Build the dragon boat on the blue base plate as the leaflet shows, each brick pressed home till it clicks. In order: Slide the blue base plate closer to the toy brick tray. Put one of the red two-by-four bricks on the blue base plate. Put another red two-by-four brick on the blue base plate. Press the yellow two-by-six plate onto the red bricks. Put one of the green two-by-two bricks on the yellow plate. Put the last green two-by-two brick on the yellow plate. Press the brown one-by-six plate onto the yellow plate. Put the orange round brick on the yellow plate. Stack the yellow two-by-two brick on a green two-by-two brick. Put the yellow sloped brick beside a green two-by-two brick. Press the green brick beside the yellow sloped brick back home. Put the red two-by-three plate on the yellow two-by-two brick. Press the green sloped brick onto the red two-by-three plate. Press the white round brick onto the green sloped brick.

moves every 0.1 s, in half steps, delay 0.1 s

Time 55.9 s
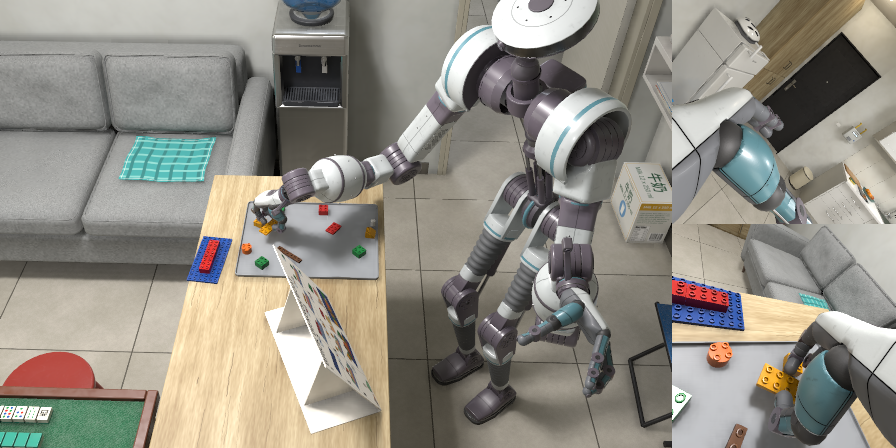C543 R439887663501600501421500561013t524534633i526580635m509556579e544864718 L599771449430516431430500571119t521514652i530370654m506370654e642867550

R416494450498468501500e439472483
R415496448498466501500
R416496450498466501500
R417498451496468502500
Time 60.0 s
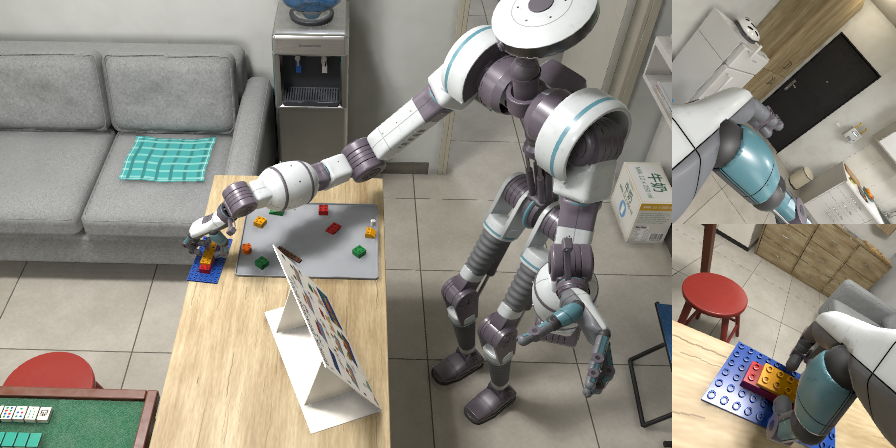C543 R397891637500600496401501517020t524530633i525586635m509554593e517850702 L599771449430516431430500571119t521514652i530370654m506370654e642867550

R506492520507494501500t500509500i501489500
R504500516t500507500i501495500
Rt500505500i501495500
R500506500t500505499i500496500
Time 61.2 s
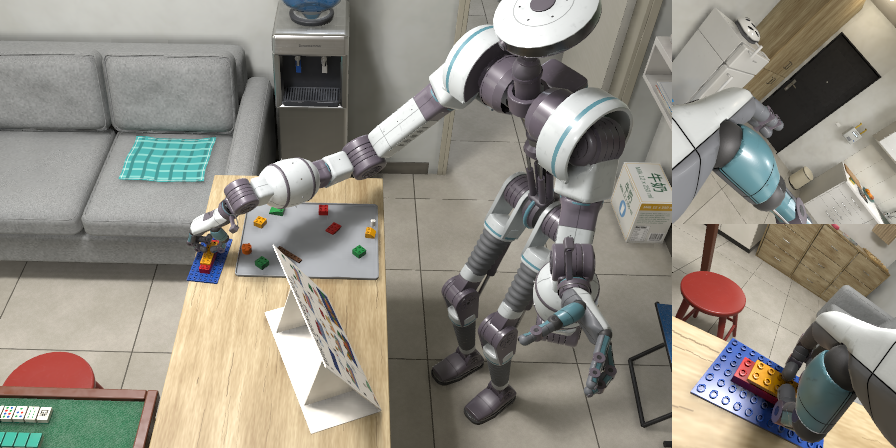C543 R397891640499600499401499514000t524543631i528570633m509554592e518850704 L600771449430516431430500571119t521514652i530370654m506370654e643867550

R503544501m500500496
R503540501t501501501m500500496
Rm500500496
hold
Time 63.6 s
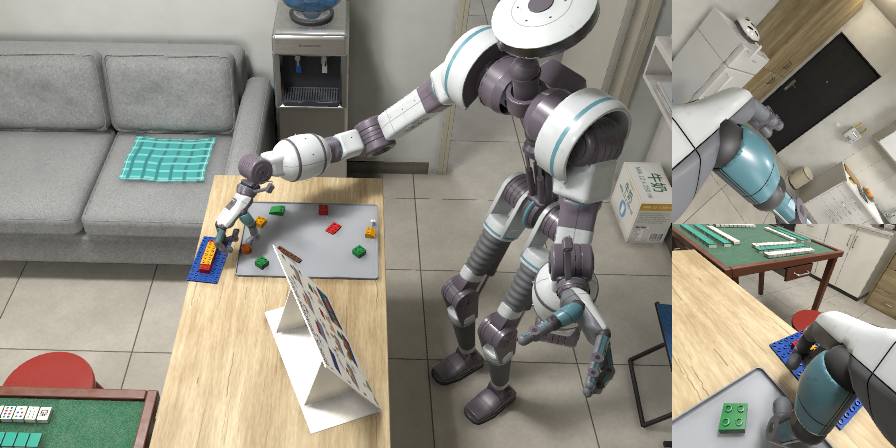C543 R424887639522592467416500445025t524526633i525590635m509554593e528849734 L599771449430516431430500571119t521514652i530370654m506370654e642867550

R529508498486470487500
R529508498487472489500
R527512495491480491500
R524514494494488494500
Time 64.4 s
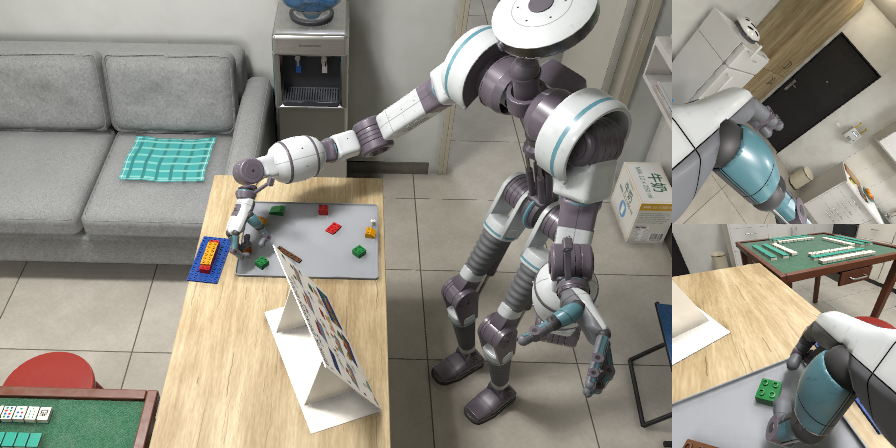C543 R434890637539585464433500426025t524526633i525590635m509554593e527849732 L599771449430516431430500571119t521514652i530370654m506370654e642867550

R505512493
R513522486
R517532484
R515532485501500502500t500502500i500498500
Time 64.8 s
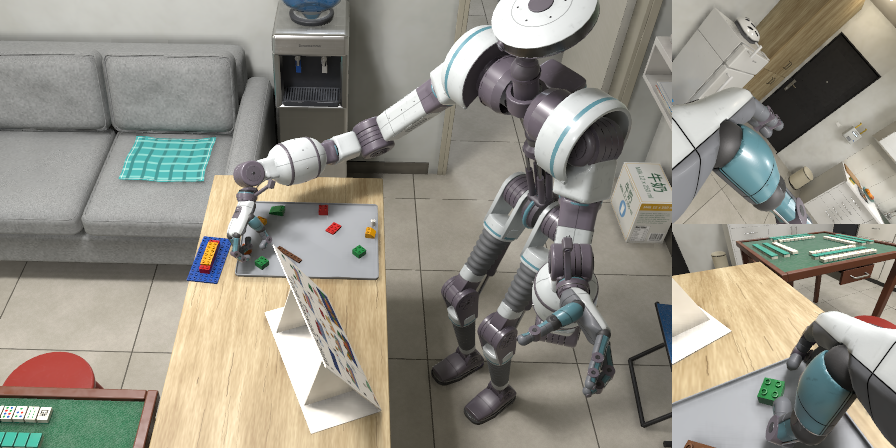C543 R435893635540585464433500426025t524526633i525590635m509554593e528851731 L599771449430516431430500571119t521514652i530370654m506370654e642867550

R512526489t500505500i501495500
R508518494i501495500
R505510497i501495500
Rt500502500i500495500
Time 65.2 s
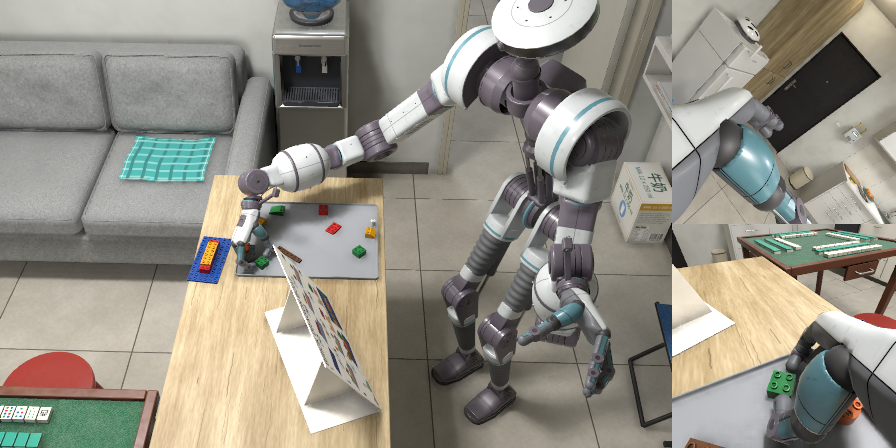C543 R437898633539585465433500426019t524531633i526585635m509554593e530853730 L599771449430516431430500571119t521514652i530370654m506370654e642867550

Rt500502500i500495500
Rt500502500i500495500
R500498500t500500499i500498499
R500488500t501504498i501496497m500500497
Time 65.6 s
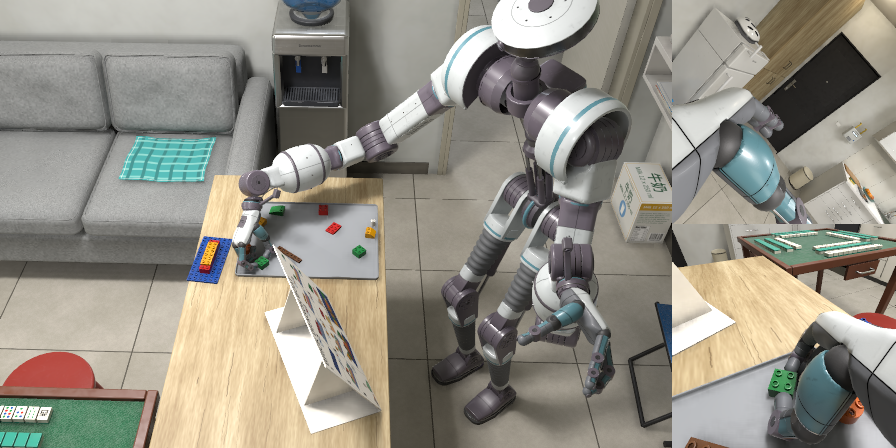C543 R438898633539585465433500426015t524532634i526581636m509554593e530853730 L599771449430516431430500571119t521514652i530370654m506370654e642867550

R497474499t501508497i501493496m500499496
R487460498500508500500i502492497m500500496
R475456495500518500500t500509498i501490497m500500496
R465464494500526500500m500500496
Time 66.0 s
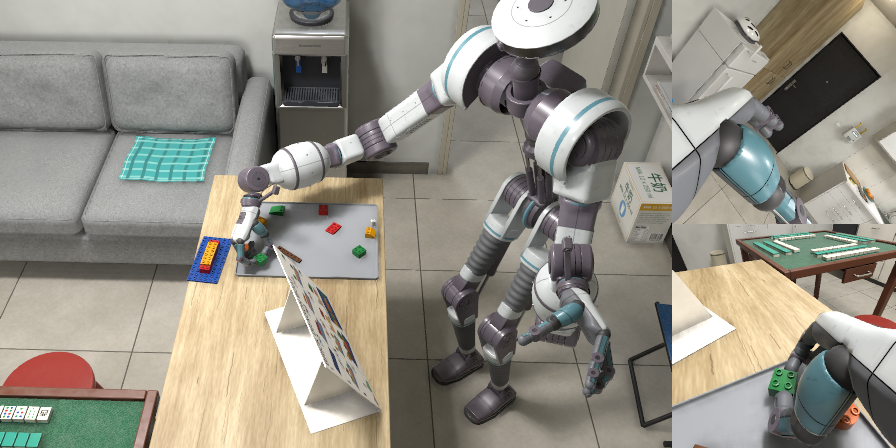C543 R436892633537585463429500429013t525534633i526580635m509554588e529851731 L599771449430516431430500571119t521514652i530370654m506370654e642867550

R460476492500532500500m500500496
R456484490500534500500i502490496m500500496
R453488489498536501500
R453494489499536503500m500500496
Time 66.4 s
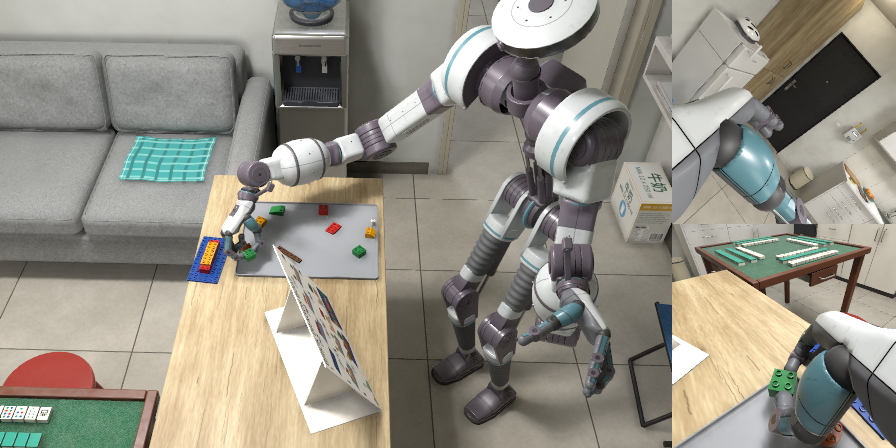C543 R426886631528585455415501448013t524534633i526580636m509554583e529852729 L599771449430516431430500571119t521514652i530370654m506370654e642867550

R453498489501536502500
R451498490501536502500
R452500487501536502500t501508497m500502498
R454504486501536502500
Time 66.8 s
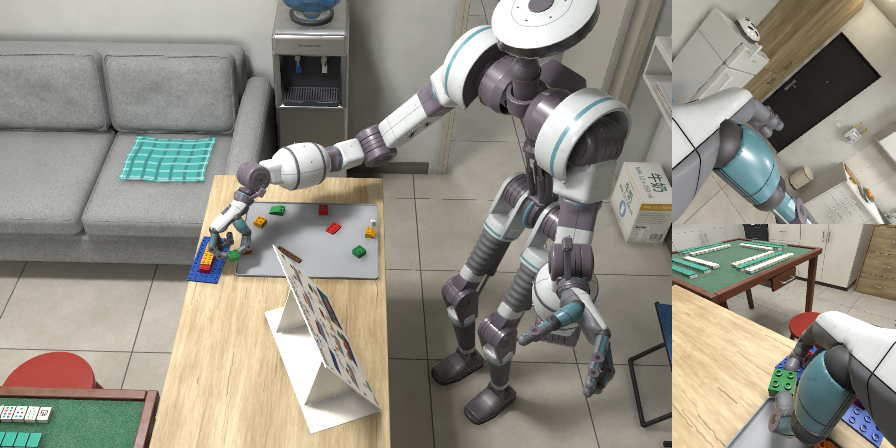C543 R415885628515585449404500472013t524534633i526580636m509554580e529855722 L599771449430516431430500571119t521514652i530370654m506370654e642867550

R452504487501536502500
R453504489501536502500
R454504486503536501500
R454506486503532501500
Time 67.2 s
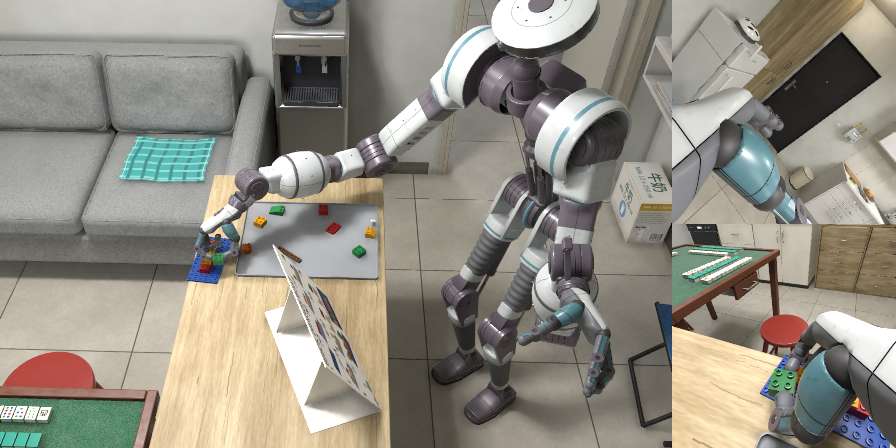C543 R404886626501584446400501499014t524534633i526580636m509556578e529858711 L599771449430516431430500571119t521514652i530370654m506370654e642867550

R457508487501526502500
R468518492501516502500
R482524496503508501500
R493518499
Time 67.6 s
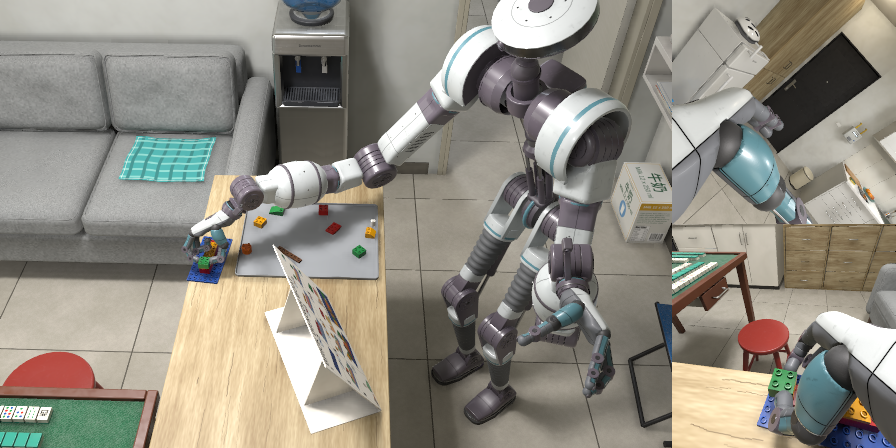C543 R396889624493585447401501514014t524534633i526580636m509556578e528858702 L599771449430516431430500571119t521514652i530370654m506370654e642867550

hold
hold
hold
R502504504
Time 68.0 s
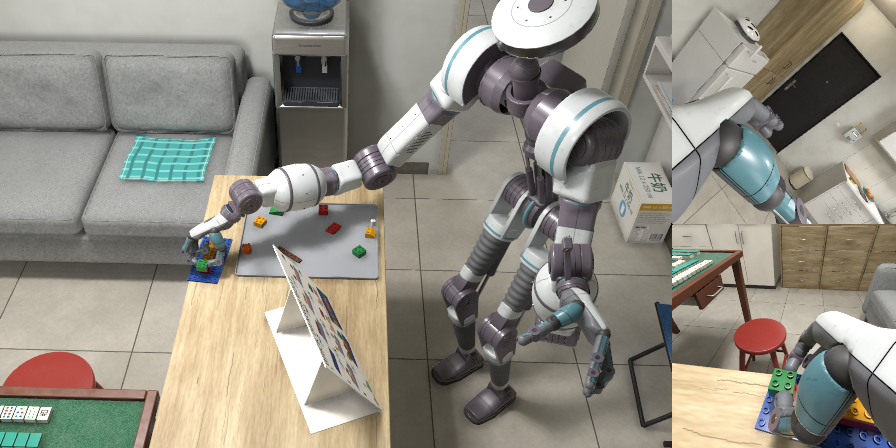C543 R395890623492585448401500515014t524534633i526580636m509556578e528858702 L599771449430516431430500571119t521514652i530370654m506370654e642867550

R501508506500502500500
R501510506
R501510502
hold
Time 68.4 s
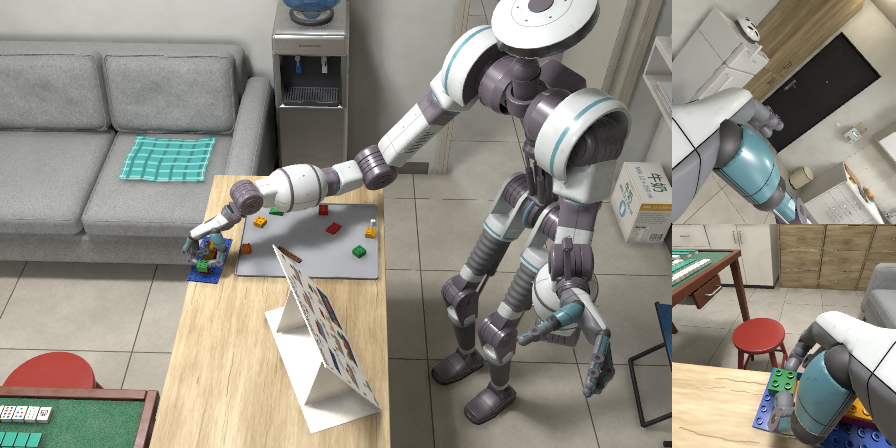C543 R395891624492585448401500516014t524534633i526580636m509556578e528858702 L599771449430516431430500571119t521514652i530370654m506370654e642867550

hold
hold
R500506500
R501510502
R501512502
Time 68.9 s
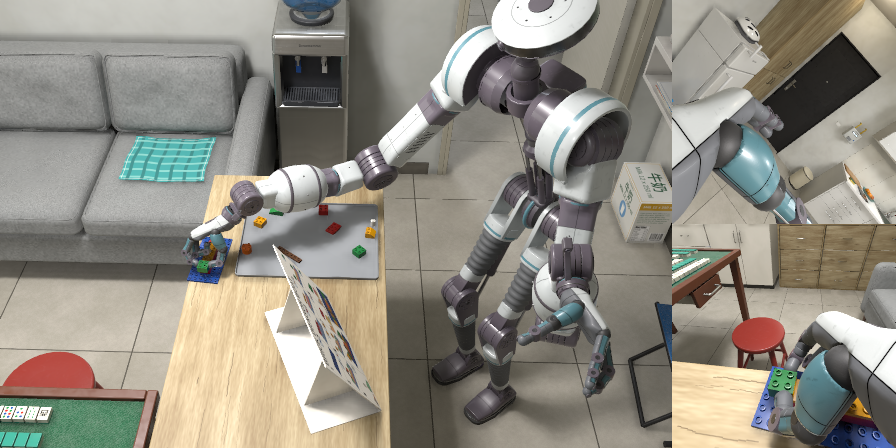C543 R395892624492585448401500516014t525534633i526580635m509556578e529858702 L599771449430516431430500571119t521514652i530370654m506370654e642867550

R501514502
R500512500
hold
hold
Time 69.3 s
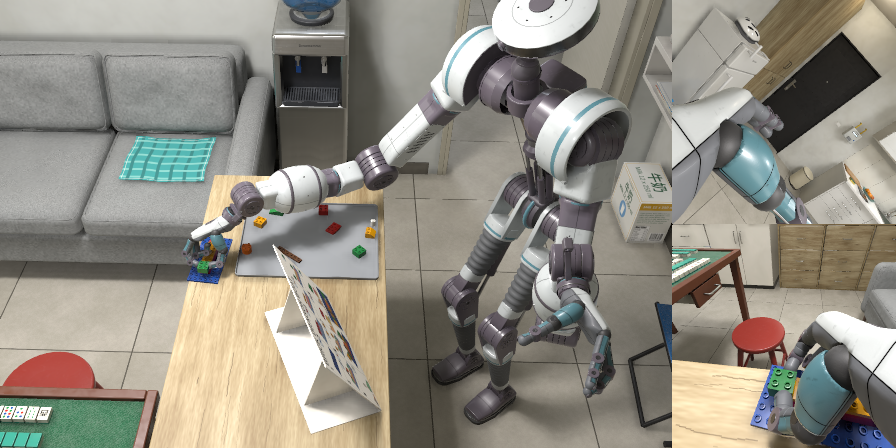C543 R395893624491585448401500516014t525534633i526580635m509556578e529859702 L599771449430516431430500571119t521514652i530370654m506370654e643867550

hold
R501506502
R501502502t500506498i501492497
R500502500t500502499i500497499
R500500500t500499500i500501500
hold
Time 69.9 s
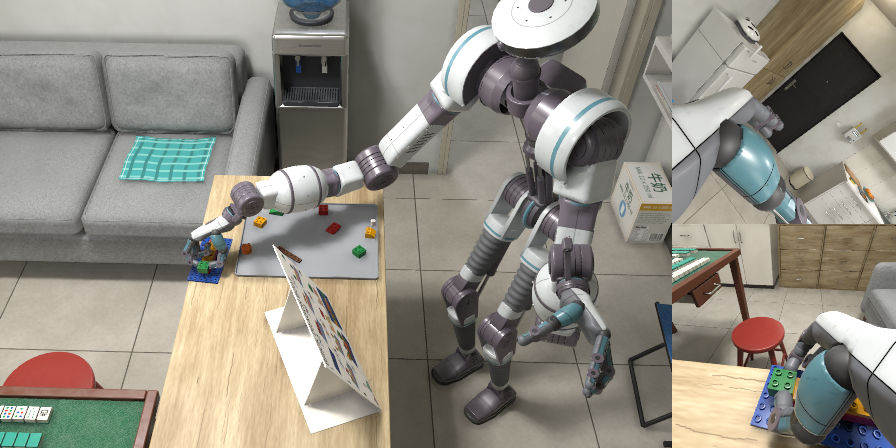C543 R396893625492585448401500516015t525533633i526582636m509556578e529859702 L599771449430516431430500571119t521514652i530370654m506370654e642867550

Rt500499500
Rt500499500i500501500
Rt500496500i500503500
Rt500493501i499507499m500499504
Rt500494500m500498508
Rt499499500i499503500m500498509
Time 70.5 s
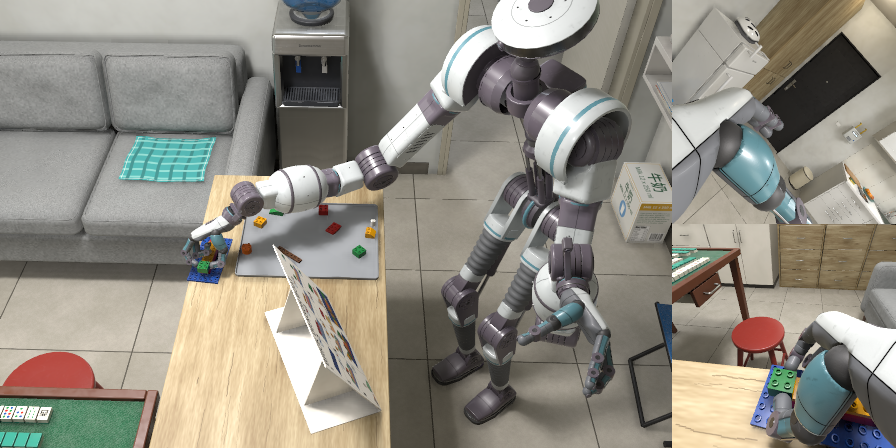C543 R396893625492585448401500516021t525529633i526586635m509555579e529859702 L599771449430516431430500571119t521514652i530370654m506370654e642867550

R500486500m500500509
R503468501m500501506
R528460505500502500500t500501500m500501504
R562466510502504499500t500499500i500501500
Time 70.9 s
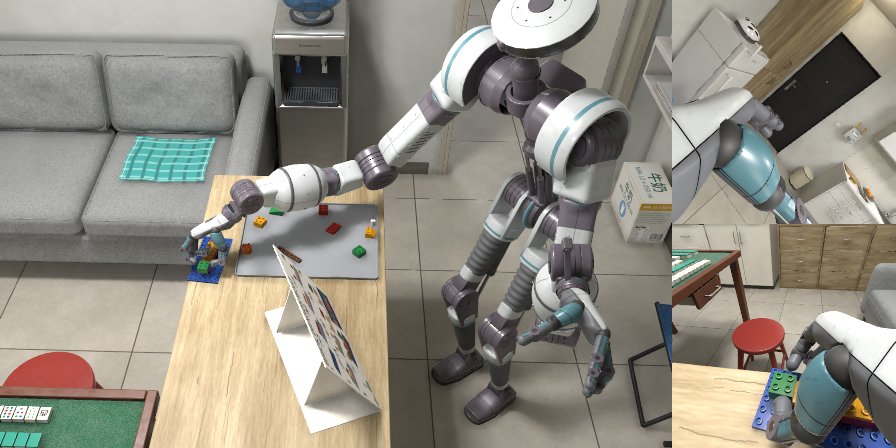C543 R396888625492585448401500516023t524528633i525589635m509554591e530859704 L599771449430516431430500571119t521514652i530370654m506370654e642867550

R586476513504508500500t500498500i500502500
R596484514506514499500
R601494514510516497500
R601496514510516497500e573530513
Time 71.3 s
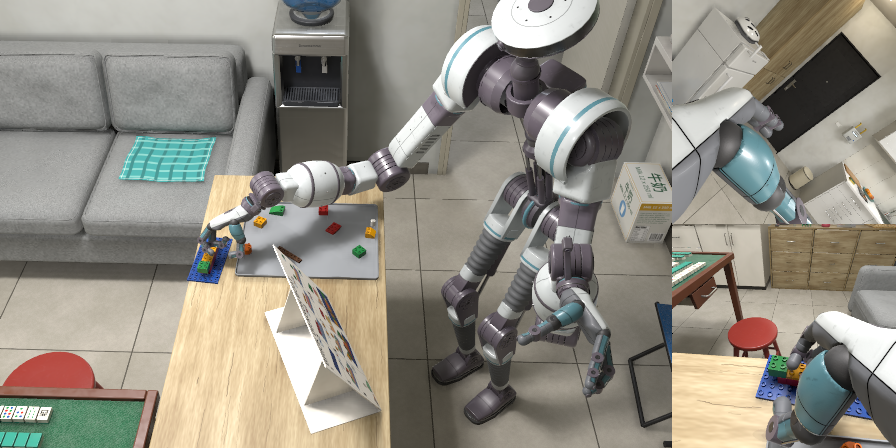C543 R415883628487587452403500525026t524526633i525590635m509555592e546867708 L599771449430516431430500571119t521514652i530370654m506370654e643867550

R602498516509518495500e572528511
R602500516509518495500
R602502516511518494500
R602500516511518494500
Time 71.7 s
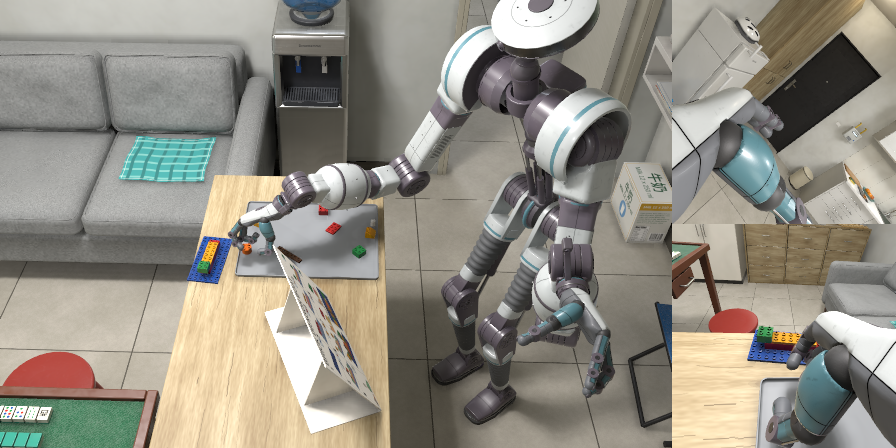C543 R437883632483590459407500537026t524526633i525591635m509555592e562873709 L599771449430516431430500571119t521514652i530370654m506370654e642867550

R601500514511518494500e572516498
R601500514511518494500e562512510
R600500517511518494500e546504527
R602504516510518493500e545504528
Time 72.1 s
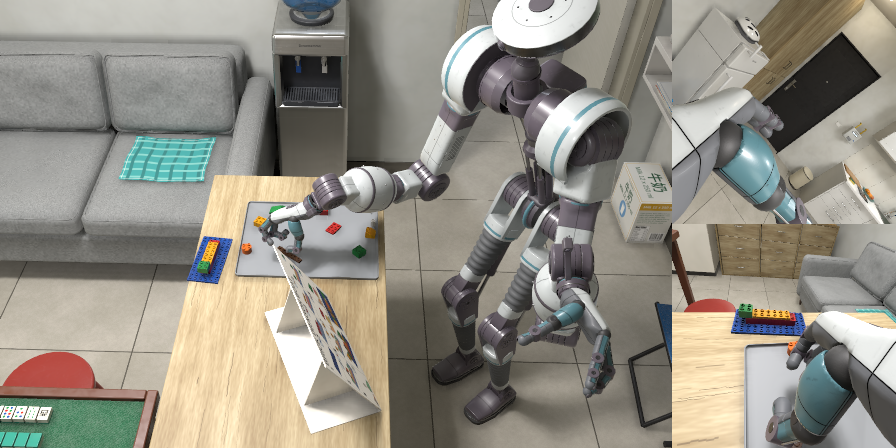C543 R458883636481593468413499550026t524526633i525591635m509555592e576876711 L599771449430516431430500571119t521514652i530370654m506370654e643867550

R602500516508518494500e552506513
R602502516508518494500e547504516
R601502514509518491500e532498526
R599500515509518491500e536498517
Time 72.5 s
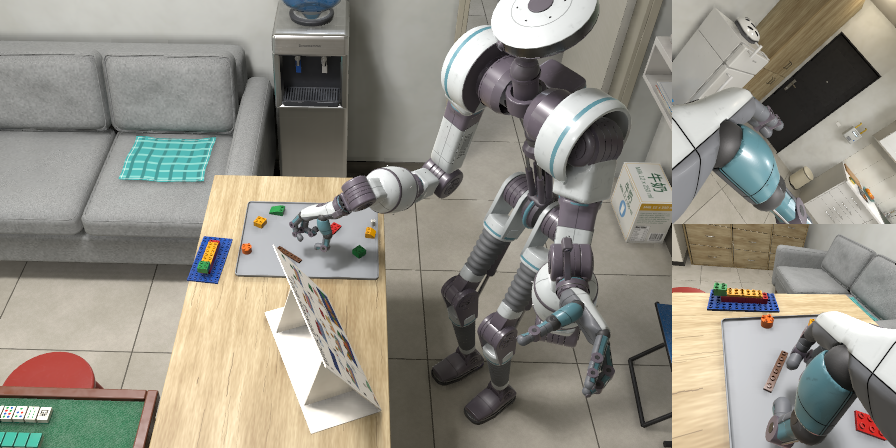C543 R480883640480595476421499562026t524526633i525591635m509555592e586876716 L599771449430516431430500571119t521514652i530370654m506370654e642867550

R600504517509518491500e553502501
R600508517509518491500e563504496
R595512513508514494500e565500499
R588518512506510494500e565496506
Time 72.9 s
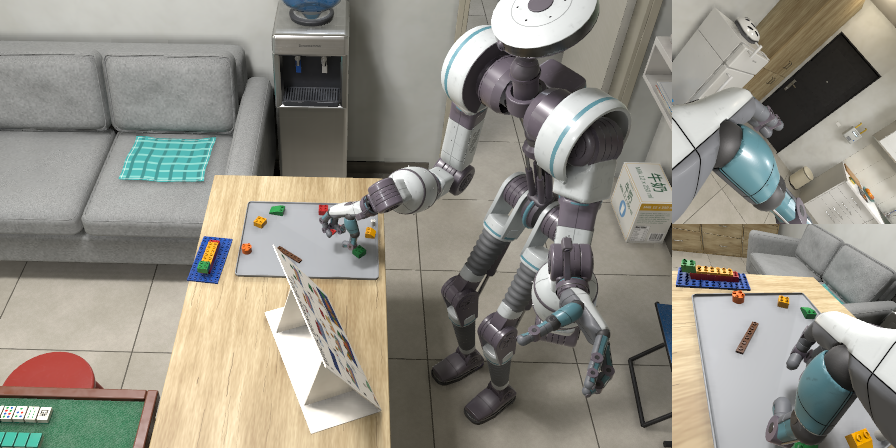C543 R502884644482597483430500572026t524526633i525591635m509555592e600876717 L599771449430516431430500571119t521514652i530370654m506370654e642867550

R563526507504506495500e553494510
R533532503e532494508
R513526500e514498506
Re505500502
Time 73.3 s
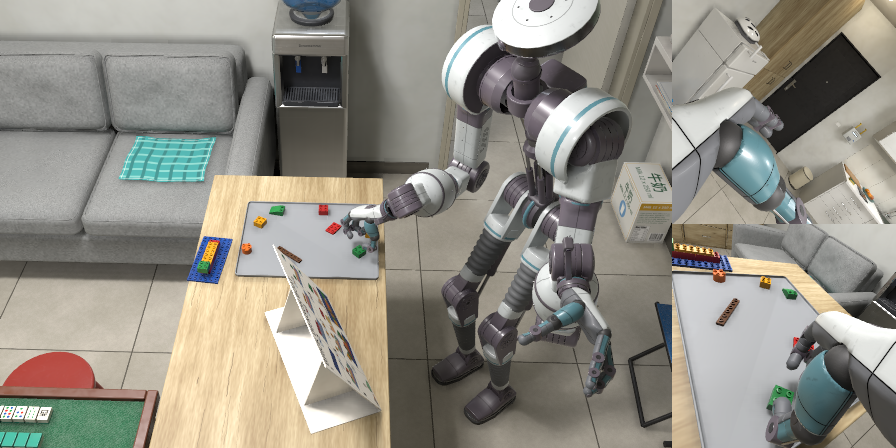C543 R513890646484598486433499574026t524526633i525591635m509555592e608875719 L599771449430516431430500571119t521514652i530370654m506370654e643867550

hold
hold
R499514498499502498500
R496526497
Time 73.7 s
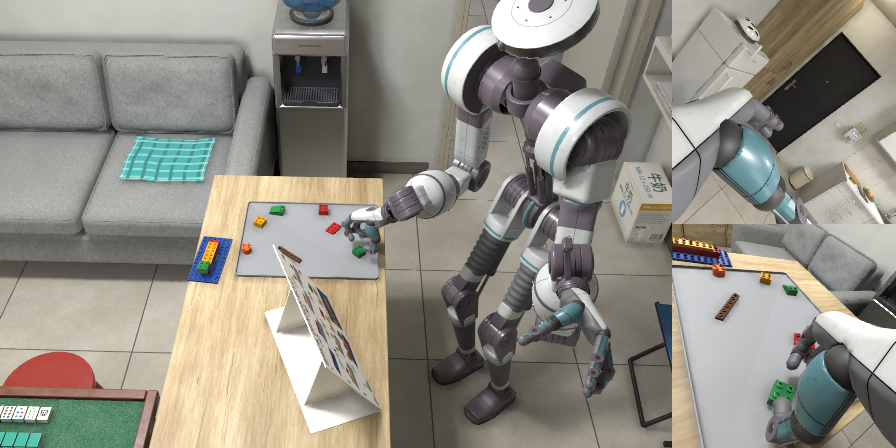C543 R514890645484598486433500574026t524526633i525591635m509555592e608875719 L599771449430516431430500571119t521514652i530370654m506370654e642867550

R494532497
R495530496t500502500i500498500e498498505
R496526497t500505500i500495500
R497518499i500495500
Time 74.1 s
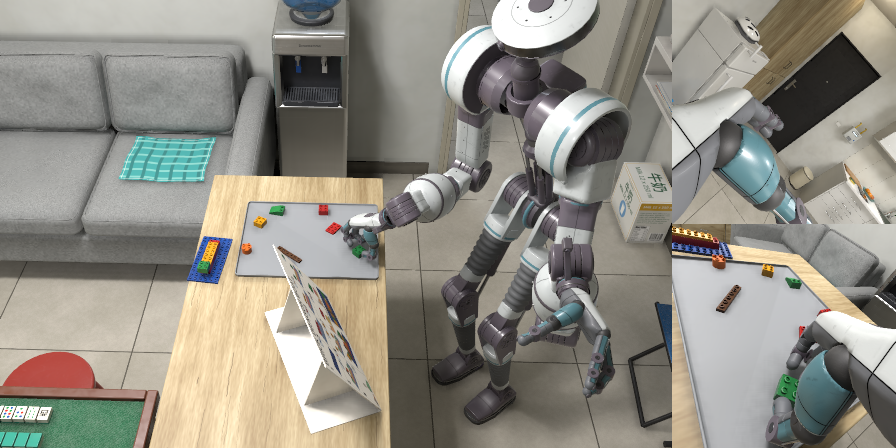C543 R512897644485598486433500575025t524527633i525590635m509555592e609875719 L599771449430516431430500571119t521514652i530370654m506370654e642867550

R499510498t500504500i500495500
Ri501495500
Rt500502500i501495500
Rt500502500i501495500
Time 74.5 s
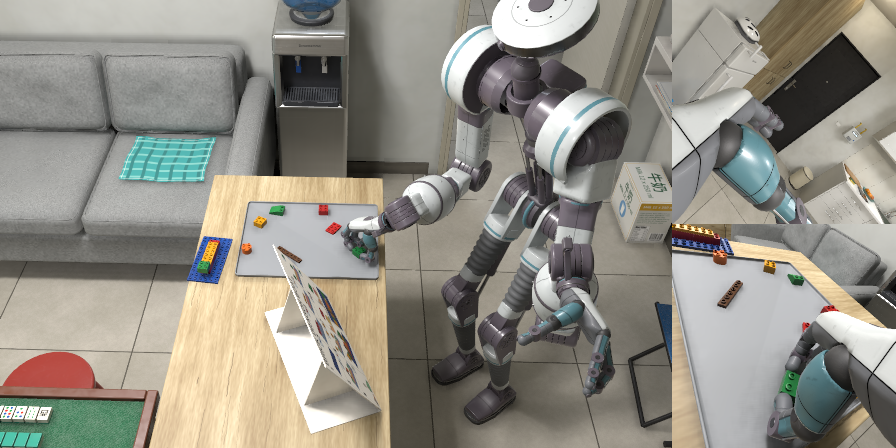C543 R512899644485598486433500575017t524532634i526583635m509555592e609875719 L599771449430516431430500571119t521514652i530370654m506370654e642867550

R500500500t500498500i500499500
R500488500t500502498i500497498m500500499
R496472500t501506497i501494496m500499496
R479460502500498500500t501509497i501492496
